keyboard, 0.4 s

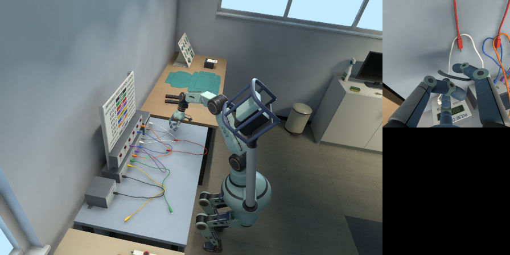R -11 1162 1486, -25 95 -20, -71 -31 -63, 32, tips 0 27 106, 20 11 147, -20 11 147. Base. Camera 1236, 6 61 79, 100 -10 0

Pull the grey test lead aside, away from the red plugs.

> d24 r2 s45 k2 e32 j3 x1
